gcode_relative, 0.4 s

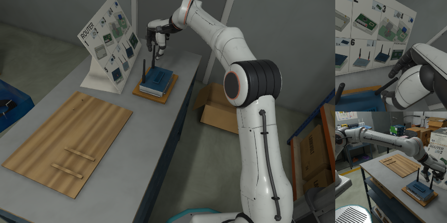R 285 -780 142, 8 -5 -100, 50 -86 8, 23, tips 21 36 177, 21 97 179, 9 62 102, -14 59 91, -31 56 82. Camera 360 102 726, -14 -66 -74, -99 8 11

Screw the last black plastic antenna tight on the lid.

G91 G1 X0.6 Y0.0 Z-8.3 A0.9 B-0.8 C0.5 S21.4
M100 (middle) 0.0 0.1 1.9
M100 (ring) 0.1 -0.5 1.3
M100 (little) -0.2 0.0 1.4
